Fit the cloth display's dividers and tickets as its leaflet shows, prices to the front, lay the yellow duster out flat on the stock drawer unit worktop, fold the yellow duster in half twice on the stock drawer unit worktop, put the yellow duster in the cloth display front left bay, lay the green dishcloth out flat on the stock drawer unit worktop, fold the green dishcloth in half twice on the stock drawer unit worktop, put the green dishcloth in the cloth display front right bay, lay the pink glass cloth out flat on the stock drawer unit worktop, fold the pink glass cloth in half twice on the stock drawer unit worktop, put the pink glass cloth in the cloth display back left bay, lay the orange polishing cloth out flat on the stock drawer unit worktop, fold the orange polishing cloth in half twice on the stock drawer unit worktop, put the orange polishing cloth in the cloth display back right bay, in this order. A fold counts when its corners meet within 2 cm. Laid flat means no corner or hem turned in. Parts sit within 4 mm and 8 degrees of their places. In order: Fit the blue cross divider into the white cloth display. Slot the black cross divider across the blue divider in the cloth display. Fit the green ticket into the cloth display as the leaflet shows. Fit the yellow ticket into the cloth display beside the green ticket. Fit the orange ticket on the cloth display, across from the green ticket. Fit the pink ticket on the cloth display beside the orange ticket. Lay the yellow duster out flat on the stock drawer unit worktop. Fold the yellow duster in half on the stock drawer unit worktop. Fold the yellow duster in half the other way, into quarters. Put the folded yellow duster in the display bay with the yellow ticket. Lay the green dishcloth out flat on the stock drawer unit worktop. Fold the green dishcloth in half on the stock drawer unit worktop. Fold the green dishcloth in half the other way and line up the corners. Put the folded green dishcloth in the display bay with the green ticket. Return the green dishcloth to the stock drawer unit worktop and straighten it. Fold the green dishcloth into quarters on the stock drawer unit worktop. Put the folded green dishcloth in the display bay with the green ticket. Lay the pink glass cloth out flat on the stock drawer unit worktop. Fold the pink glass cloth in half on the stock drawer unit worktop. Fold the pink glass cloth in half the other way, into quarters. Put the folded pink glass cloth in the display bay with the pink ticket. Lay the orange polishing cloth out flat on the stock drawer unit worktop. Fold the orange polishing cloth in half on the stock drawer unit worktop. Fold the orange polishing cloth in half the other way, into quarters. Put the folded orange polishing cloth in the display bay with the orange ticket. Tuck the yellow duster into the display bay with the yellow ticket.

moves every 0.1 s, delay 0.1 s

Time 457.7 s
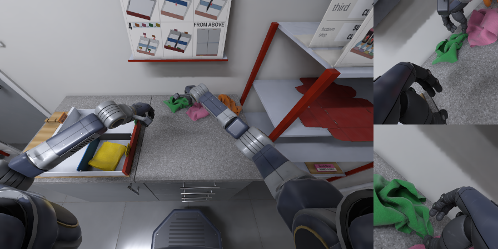C552 R503643409496598520483479596033t515523624i524570626m506571626r490540566l479539560e552596308 L455627354504599514475514404030t515475624i524431625m506430625r490460566l478461559e386589271 E500552

R502514506496504499500
R502515502498503499500
R502513500499502500500
R501509500499501500500
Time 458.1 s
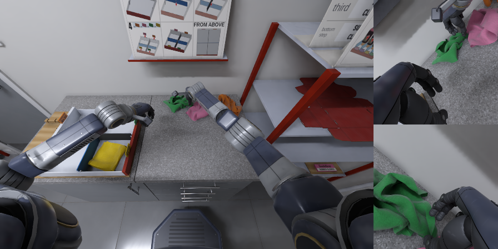C552 R503650412498599514488486598032t515523624i524570626m506571626r490540566l479539560e544591310 L455627354504599514475514404030t515475624i524431625m506430625r490460566l478461559e386589270 E500552

hold
hold
R501499498
hold
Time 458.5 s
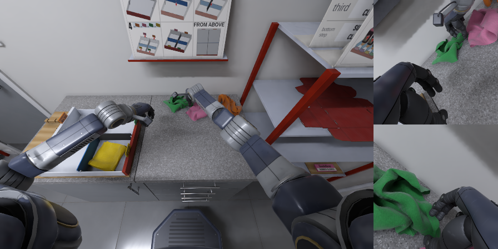C552 R503652413498599513488486598032t515523624i524570626m506571626r490540566l479539560e542590310 L455627354504599514475514404030t515475624i524431625m506430625r490460566l478461559e386589270 E500552

hold
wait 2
R502499497
R502498496
hold
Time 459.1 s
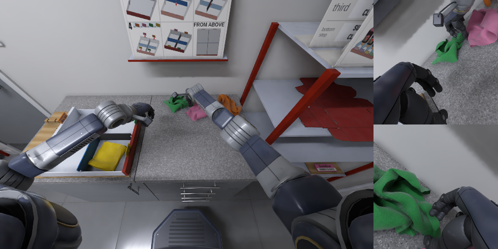C552 R503652413498599514488486598032t515523624i524570626m506571626r490540566l479539560e543591310 L455627354504599514475514404030t515475624i524431625m506430625r490460566l478461559e386589270 E500552

hold
hold
R501499498
R501501498
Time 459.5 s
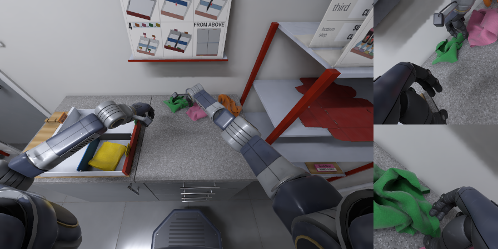C552 R503652412498599514488486598032t515523624i524570626m506571626r490540566l479539560e543591310 L455627354504599514475514404030t515475624i524431625m506430625r490460566l478461559e386589270 E500552

R501504498
R501505498
R501503498
R501501498t501506499i499496499m500496499
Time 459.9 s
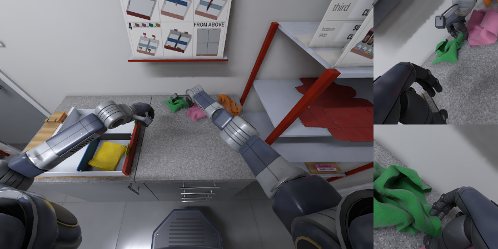C552 R503654413498599513488486598032t515523624i524570626m506571626r490540566l479539560e542591310 L455627354504599514475514404030t515475624i524431625m506430625r490460566l478461559e386589271 E500552

R501501498t502518496i499490498m500491497r500500498l500500498
R501501498t503529491i498485496m499486495r500500497l501500497
R502501498t502525490i499486496m499487495
R501501498t501511496i499493498m500493498r500500497l501501497
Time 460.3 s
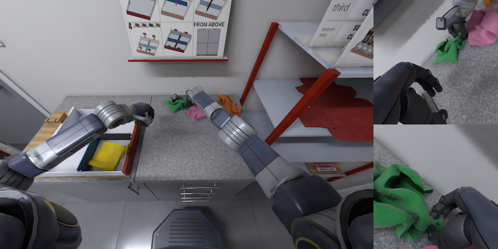C552 R503655413498599514488486598002t517543619i523560623m506560622r490540564l479539557e540590310 L455627354504599514475514404030t515475624i524431625m506430625r490460566l478461559e386589271 E500552

R501501498t499501500i500497500m500498500r500500497
R501501498t499497502i500499501m500500501l500500498
R501502497t499496502r500500497l500500498
Rt499495502m500500501l500500498
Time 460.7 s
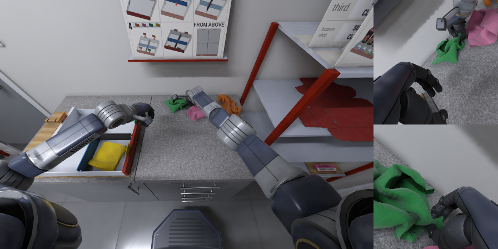C552 R503655413498599514488486598004t516540621i523559624m506560623r490540560l479540554e539589311 L455627354504599514475514404030t515475624i524431625m506430625r490460566l478461559e386589271 E500552

Rt499496502i500500501r500501498
Rt499495502i500501501l500501500
R502501497r500501501l500500501
Rm500500501r500500502l500500502
R503502497r500500503l500499502
Rt500495501
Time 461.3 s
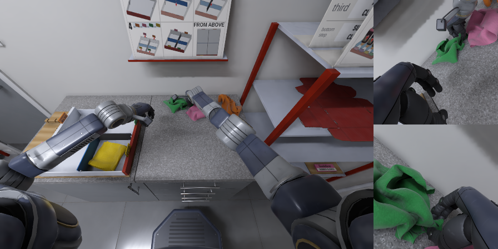C552 R503655413498599514488486598007t515538623i523560625m506561625r490541560l479540555e538589311 L455627354504599514475514404030t515475624i524431625m506430625r490460566l478461559e386589271 E500552

Rt500494502i501502500m501501500r500500502l500500502
Rt500492502i501504500m501503500r500499503l500500503
Rr500499503
Rt499491502m500502500r500500502
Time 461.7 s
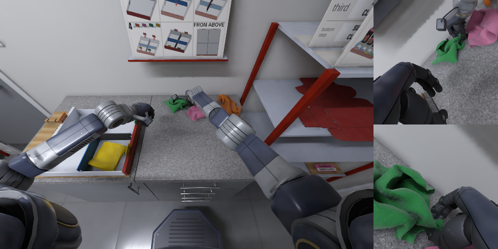C552 R503655413498599514488486598012t516537623i524563625m507563625r490540564l478540558e538589311 L455627354504599514475514404030t515475624i524431625m506430625r490460566l478461559e386589271 E500552

R503502497t499490502r500500502l501499502
Rt500499501i499498500m500498500
Rt501511497i499493498m499493497r500500499l500500499
Rt502522491i498488496m499488495r500500497l500500497
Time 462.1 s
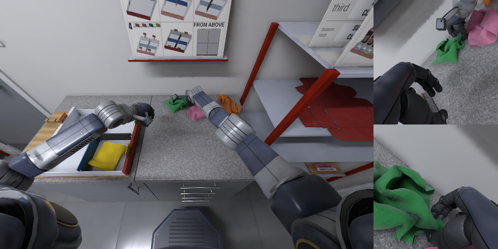C552 R503655413498599514488486598009t516537623i523561625m506561625r490540566l479539559e538589311 L455627354504599514475514404030t515475624i524431625m506430625r490460566l478461559e386589271 E500552

Rt503524489i498487495m499488494l501500497
R502500497t503525487i498488495m499487494r500500497l501501497
R502500497t503525487i498487495m499486494r500500497
R502501497t503525487m500486494r500500497l500500498
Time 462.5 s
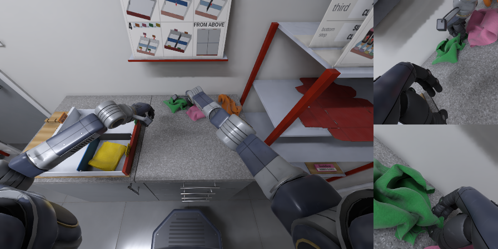C552 R503655413498599514488486598001t516543621i523558624m505559623r490540562l479540555e539589310 L455627354504599514475514404030t515475624i524431625m506430625r490460566l478461559e386589271 E500552

Rt504526487i498486495r500500497l500500498
Rt504526486i498485494m500485493l500500498
Rt503527486r500501497l500501498
Rm499484493l500501498
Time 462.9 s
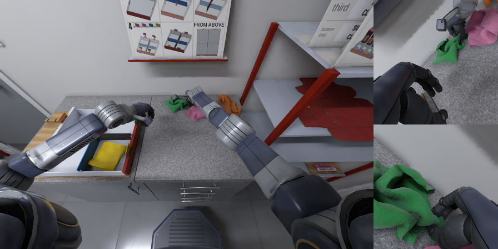C552 R503655413498599514488486598000t516543621i523558624m505559624r490540558l479540553e538589311 L455627354504599514475514404030t515475624i524431625m506430625r490460566l478461559e386589271 E500552

R502502497
Ri498484494r499501499l500501499
Rt504528485
Rm501484492r499501499
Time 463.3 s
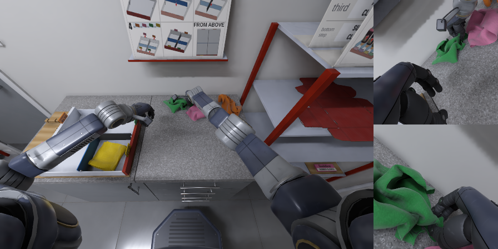C552 R503655413498599514488486598000t516543622i524557624m505559624r490541557l478541551e538589311 L455627354504599514475514404030t515475624i524431625m506430625r490460566l478461559e386589271 E500552

Rr500502499
Rm499483492
Rt502529484i496484493
hold
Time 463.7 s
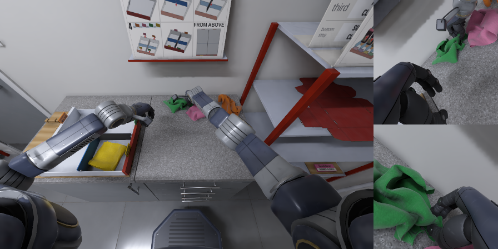C552 R503655413498599514488486598000t517543622i525557624m505558624r490543556l478542551e538588311 L455627354504599514475514404030t515475624i524431625m506430625r490460566l478461559e386589271 E500552

R502499497
R502494496
R501486496
R499479496
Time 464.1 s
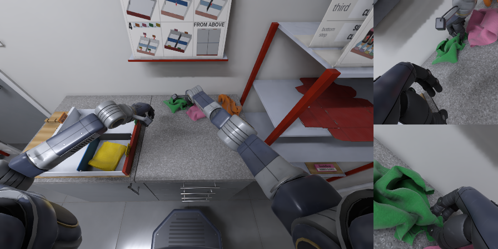C552 R503654413499599514488486598000t517542622i526557624m504558624r490543556l478542551e540590310 L455627354504599513475514404030t515475624i524431625m506430625r490460566l478461559e386589271 E500552

R498478492501500500500t503530484
R496480488
R496482485501499501500
R495481485502498501500m501483491
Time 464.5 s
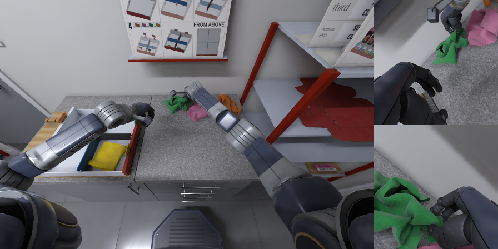C552 R501644409498599515488485598000t517543622i526557624m504558625r490543556l478542551e549595309 L455627354504599514475514404030t515475624i524431625m506430625r490460566l478461559e386589271 E500552

R497485487502498500500
R498489490
R499494494m503485492
hold
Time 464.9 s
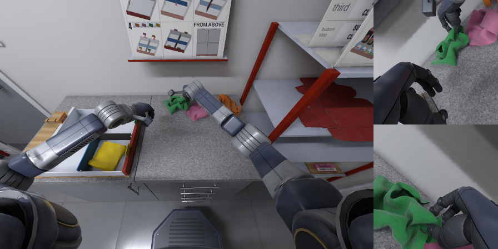C552 R499639405498598517486483598000t518544622i526557625m502554623r490543556l478542551e553597308 L455627354504599514475514404030t515475624i524431625m506430625r490460566l478461559e386589271 E500552

hold
hold
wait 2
R501499499
R501499500
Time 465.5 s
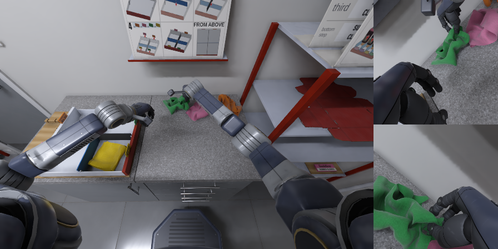C552 R499639405498599517486483598000t518544622i526557625m502553623r490543556l478542551e553597308 L455627354504599514475514404030t515475624i524431625m506430625r490460566l478461559e386589271 E500552

hold
hold
R499493494
R497485488501499500500
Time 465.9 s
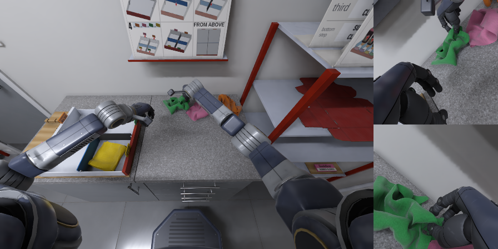C552 R499638404498599517486483598000t518544622i526557625m502553623r490543556l478542551e553597308 L455627354504599513475514404030t515475624i524431625m506430625r490460566l478461559e386589270 E500552

R496478483502498500500
R494474480e510502498
R494472479501499501500e509500500
R494471479501498501500
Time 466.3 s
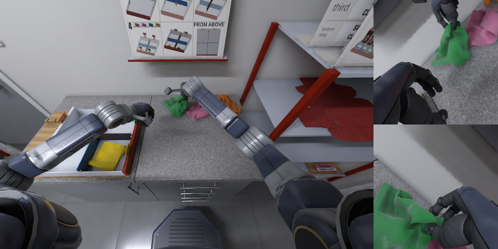C552 R496629398497598519484481597000t518544622i526557625m502553623r490543556l478542551e556599307 L455627354504599514475514404030t515475624i524431625m506430625r490460566l478461559e386589271 E500552

R494472479501498500500
R495472479501499500500
R497472479501499500500
R498471479501498500500
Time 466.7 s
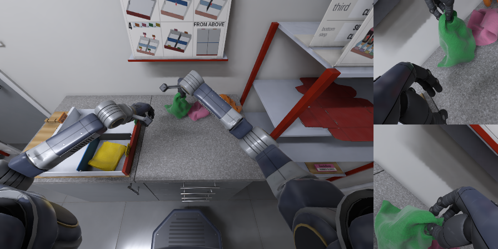C552 R494615388496598521482478596000t518545622i526557625m502553623r490543556l478542551e559599306 L455626354504599514475514404030t515475624i524431625m506430625r490460566l478461559e386589271 E500552

R498471479
R498472479501499500500e503493504
R498472479e503492504
R499473478501499501500e502493504
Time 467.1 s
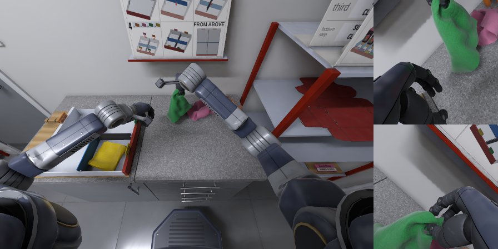C552 R493603379495597523481476595000t518545622i526557625m502553623r490543556l478542551e561597308 L455626354504599514475514404030t515475624i524431625m506430625r490460566l478461559e386589271 E500552

R502473477501498501500
R507474477501498500500
R509475476
R509475476501499500500
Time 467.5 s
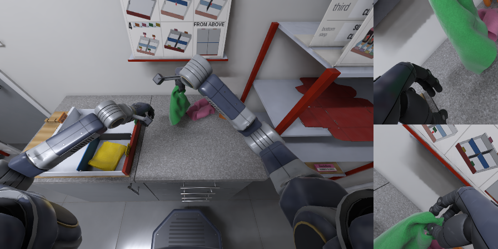C552 R494593371494597525479475594000t518545622i526557625m502553623r490543556l478542551e562595308 L455626354504599513475514404030t515475624i524431625m506430625r490460566l478461559e386589271 E500552

R509475476501498500500
R509476477501498500500
R508481481
R506487487
